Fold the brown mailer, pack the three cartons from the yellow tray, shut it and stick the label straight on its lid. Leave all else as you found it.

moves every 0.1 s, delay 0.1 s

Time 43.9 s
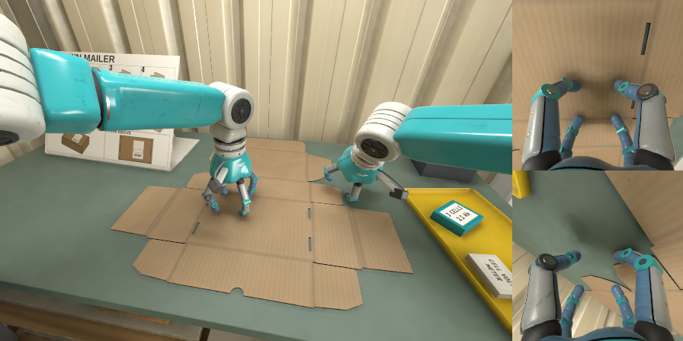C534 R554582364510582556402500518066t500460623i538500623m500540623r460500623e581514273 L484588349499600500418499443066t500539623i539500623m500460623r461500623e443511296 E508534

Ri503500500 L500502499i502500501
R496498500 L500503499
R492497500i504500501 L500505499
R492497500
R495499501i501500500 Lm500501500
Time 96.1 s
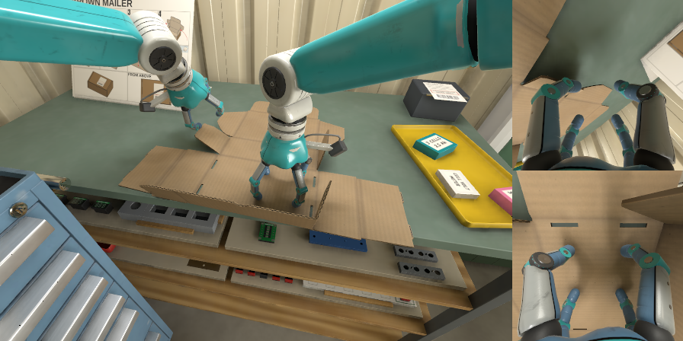C542 R511584333499600500413499450086t500450623i549500623m500550623r450500623e549498281 L464570382515582555404500526065t500539623i539500623m500460623r460500623e412503301 E509542

Ri487500500 L483514506496499489500
L484516506496500487500i498500500
L488516506496500486500i495500500
L492516504496500485500i494500500
Ri487500501 L498515503496500484500
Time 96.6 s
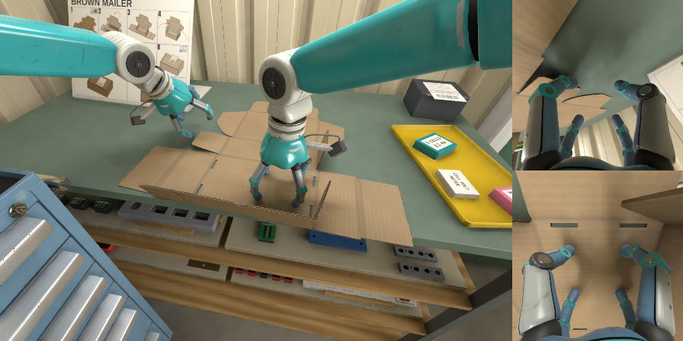C542 R511584333499600500413499450086t500450623i549500623m500550623r450500623e549498281 L457577384533580550406523525065t500539623i543500624m500460623r460500623e411508298 E509542

L503513501496500486500
Rr489500501 L509507499497500491500
L510500499498500493500
L509495499498500492500
Rr489500500 L507489500498500492500
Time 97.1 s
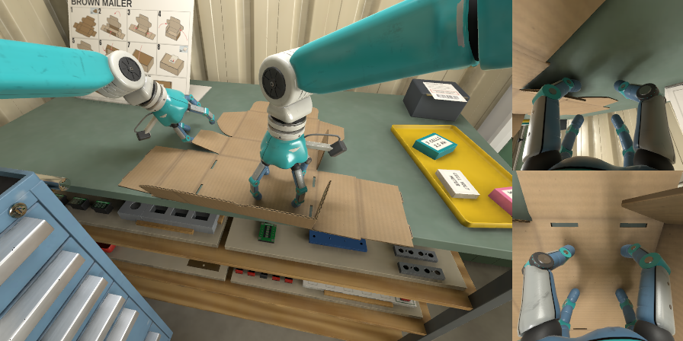C542 R511584333499600500413499450086t500450623i550500623m500550623r450500623e549498281 L460581383549574546413543523065t500539623i539500624m500460623r460500623e415512296 E509542

L506483499498500493500i501500499
L508481499498500495500
L511481499499500498500
L515483498500500501500
L518487496500500502500e494489505
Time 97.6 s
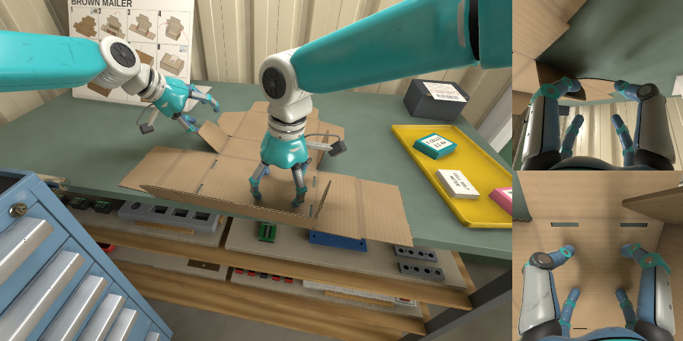C542 R511584333499600500413499450086t500450623i550500623m500550623r450500623e549498281 L465571382555571545417551522065t500539623i540500623m500460623r460500623e409510296 E509542

L520490495501500503500
Rr488500499 L521493495501500503500
L522497496500500503500
L523500496500500503500i500500501
Ri487500500 L522504495501500503500
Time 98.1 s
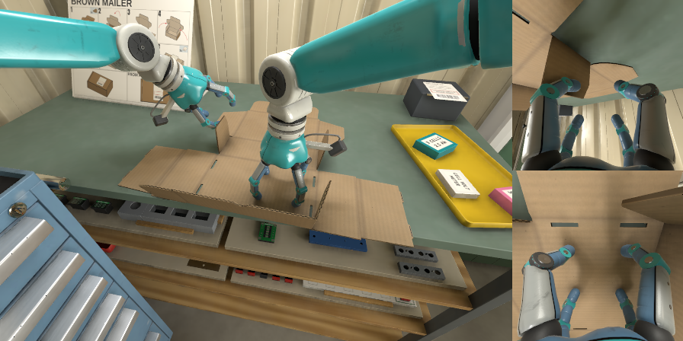C542 R511584333499600500413499450086t500450623i550500623m500550623r450500623e549498281 L477568379550573546414545523065t500539623i540500623m500460623r460500623e411506299 E509542

L521509495501500504500
Rr489500500 L519512496501500504500
L518515497501500504500
L515518498501500503500
Rr490500500 L511520499500500502500
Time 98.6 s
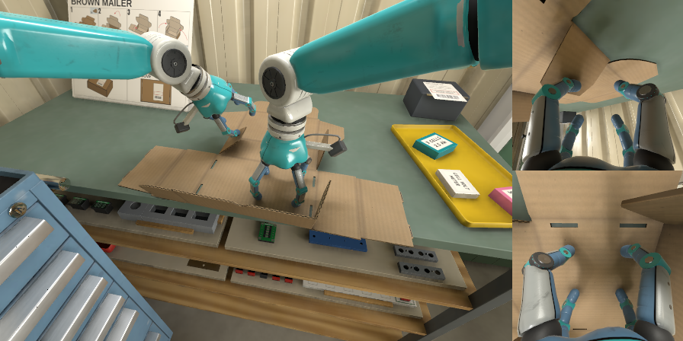C542 R511584333499600500413499450086t500450623i549500623m500550623r449500623e549498281 L487574376546575548411539524065t500539623i539500623m500460623r460500623e421509299 E509542

L506517500500500502500
Ri488500501 L502509501i501500500
L500503501
hold
hold
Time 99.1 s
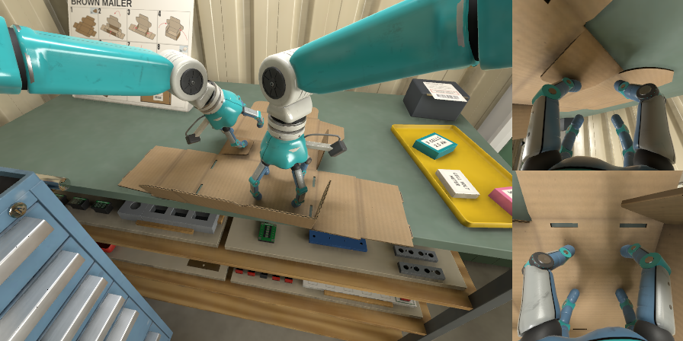C542 R511584333499600500413499450086t500450623i550500623m500550623r450500623e549498281 L489579375544576548410537524065t500539623i539500623m500460623r460500623e425511299 E509542

Rr491500501
Li502500500
L499500502
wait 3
L495483501i502500500
L489466500
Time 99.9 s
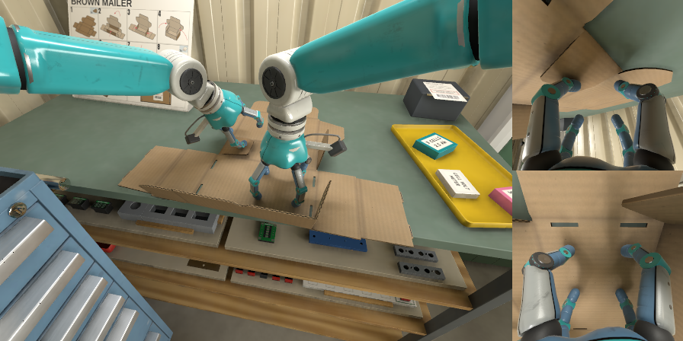C542 R511584333499600500413499450086t500450623i550500623m500550623r450500623e549498281 L487573376544576548410537524065t500539623i540500623m500460623r460500623e422510299 E509542

L483459500i501500500
L482464499i499500500
L489477500i499500500
L496492501
hold
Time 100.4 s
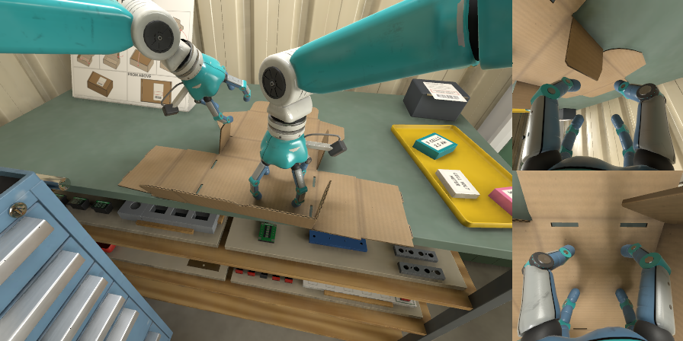C542 R511584333499600500413499450086t500450623i550500623m500550623r450500623e549498281 L482561375544576548410537524065t500539623i540500623m500460623r460500623e410503300 E509542

hold
Ri487500501
Lt500504501i506500501m500497501r494500501
Lt500513503i522500501m500487503r478500501
Lt500523502i536500497m500476502r457500493
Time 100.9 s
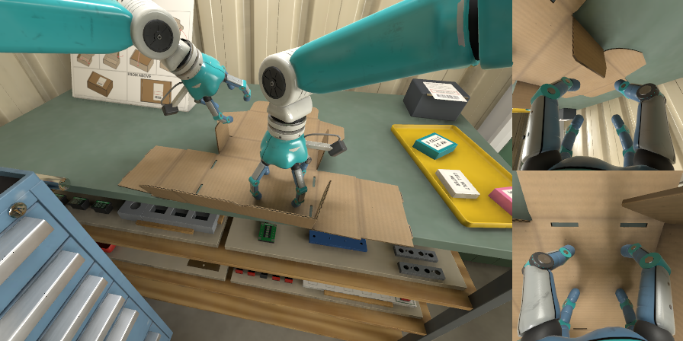C542 R511584333499600500413499450086t500450623i550500623m500550623r450500623e549498281 L482561375544576548410537524074t500544625i547500625m500456624r453500625e410503300 E509542

Lt500525499i545500487m500473499r456500488
Lt500520497i532500487m500479497r467500486
Li520500489r482500489
Lt500505499i511500493r490500493
Lr495500496
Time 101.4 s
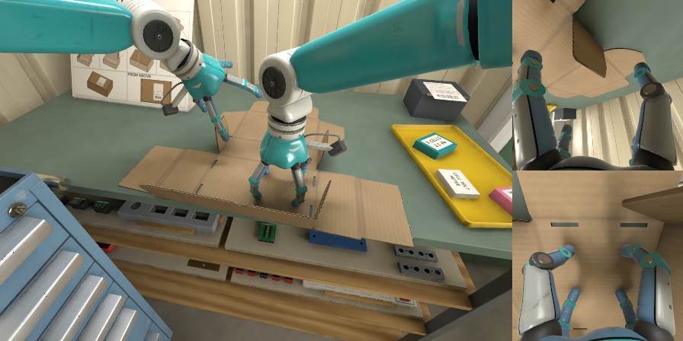C542 R511584333499600500413499450086t500450623i550500623m500550623r450500623e549498281 L482561375544576548410537524126t500572623i595500610m500428623r405500609e410503300 E509542

Lt500498500m500502500
Rr490500500 L499499501499500501500t500488500m500511500
L497498499498500503500t500488500m500512500
L495497499498501503500t500490499m500511499
L495497499498501504500t500493499i502500498m500510499
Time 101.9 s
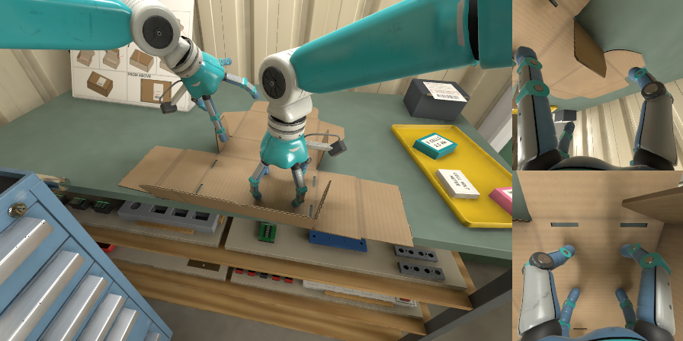C542 R511584333499600500413499450086t500450623i550500623m500550623r450500623e549498281 L481560374542578546409535524104t500559623i594500610m500441623r404500609e409502301 E509542

L495497499498501504500t500495500m500511500
L496496498498501504500t500495500m500512500
L495496498498500503500t500495500m500513500
L495496499498500503500t500493500m500512500
L495497499498501504500t500492500m500512500
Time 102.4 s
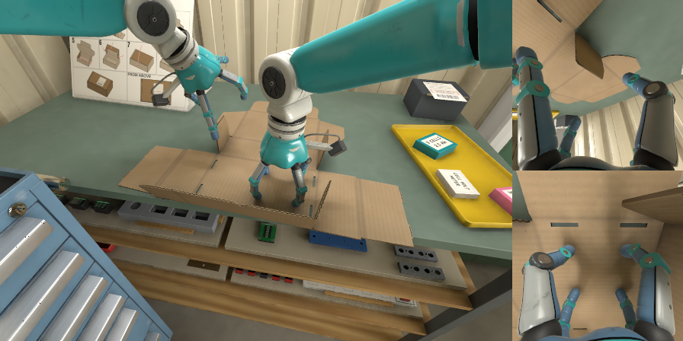C542 R511584333499600500413499450086t500450623i550500623m500550623r450500623e549498281 L478558372538582543408530524080t500551623i594500610m500457623r404500609e408499301 E509542

L496497499499501504500t500492500m500512500
L496497498498501504500t500492500m500512500
L495497498498501504500t500491500m500512500
Rr491500500 L495496499498501504500t500488500m500505500
L496496499498500503500t500488500m500505500
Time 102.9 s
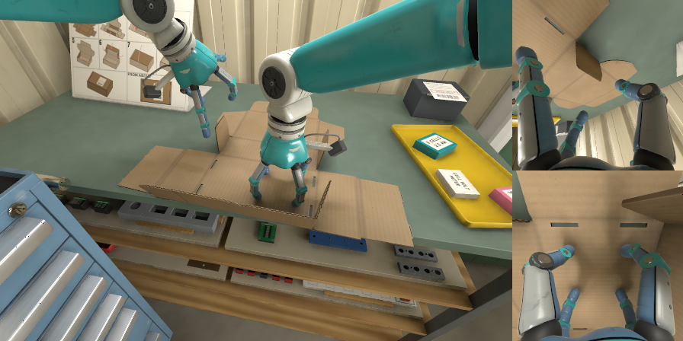C542 R511584333499600500413499450086t500450623i550500623m500550623r450500623e549498281 L476556370532586540406524525051t500537623i594500610m500473623r404500609e407497302 E509542

L496497498498500503500t500488500
L495497498498501504500t500496499i501500499m500509498r501500501
L495497499498501504500t500498500i502500498m500501500r499500500
L496496499498501504500t500496499m500505498r500500501
Lt500488496i499500500m500513494r503500503
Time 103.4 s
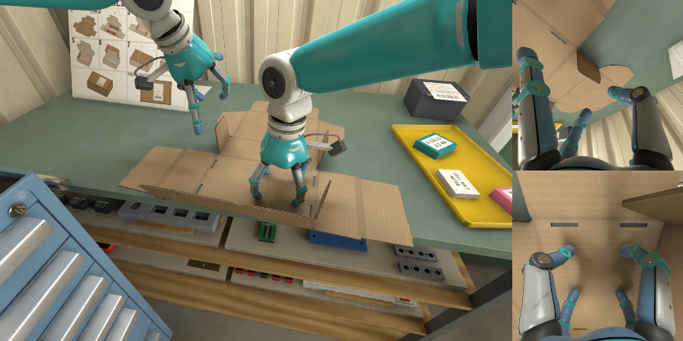C542 R511584333499600500413499450086t500450623i550500623m500550623r450500623e549498281 L474554369527589537405518525035t500527623i594500611m500478622r404500608e407494303 E509542

L499499501t500499500i502500498m500498500r501500500
Lt500502501i502500498m500494502r499500499
Li502500498
Li502500498r497500497
Li504500496
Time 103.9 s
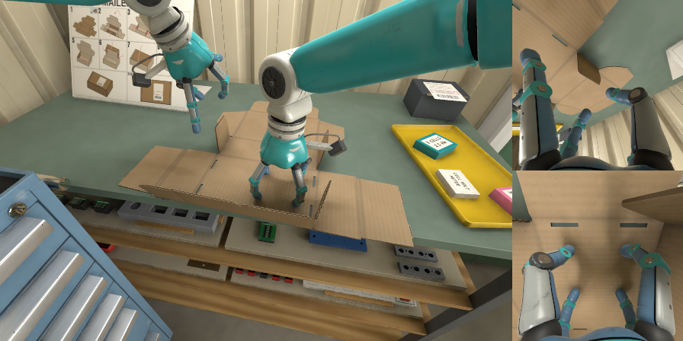C542 R511584333499600500413499450086t500450623i550500623m500550623r450500623e548498281 L473554368526589537405518526035t500525623i591500613m500476623r406500610e406494303 E509542

hold
L501500501r497500497
hold
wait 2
L504509505501500504500
L508519508503500509500
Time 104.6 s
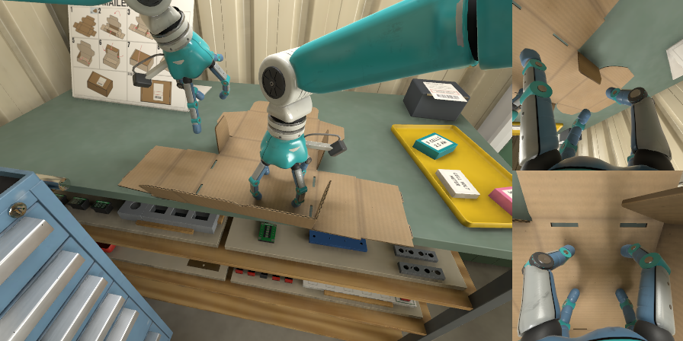C542 R511584333499600500413499450086t500450623i550500623m500550623r450500623e549498281 L474554368526589537405517525035t500525623i592500612m500476623r406500610e408494304 E509542

Rr492500501 L510523509503500510500
L508523509502500508500
L506523509502500506500
L505523509502500504500
L504524509
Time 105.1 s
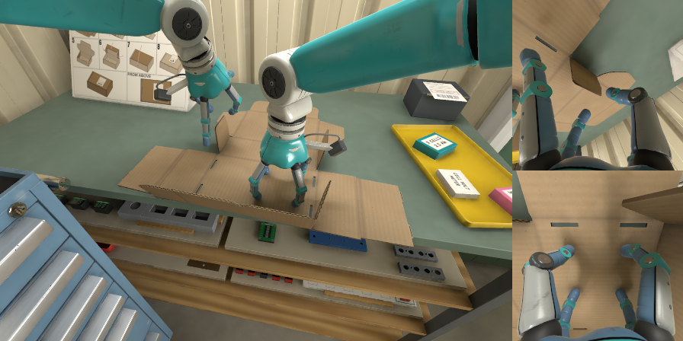C542 R511584333499600500413499450086t500450623i550500623m500550623r450500623e549498281 L478568373512590541403501526035t500525623i592500612m500476623r406500610e422499304 E509542

L502523509
L501514507
hold
L500500502
hold
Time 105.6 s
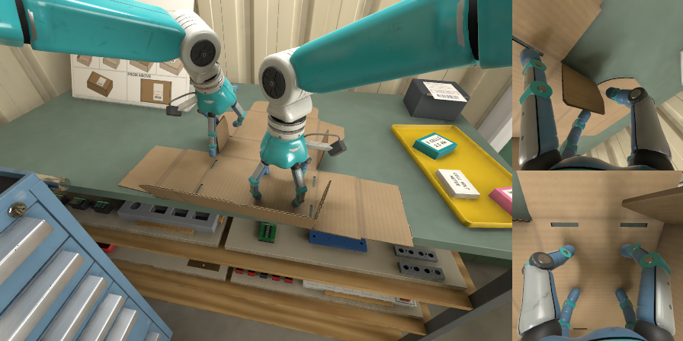C542 R511584333499600500413499450086t500450623i550500623m500550623r450500623e549498281 L479574375512590541403501526035t500525623i592500612m500476623r406500610e427502303 E509542

Lt500497500m500503500r498500498
Lt500496500m500504500
Ri487500500 Lt500496500m500504500
Lt500496500m500504500
Lt500496500m500504500
Lt500496500m500504500
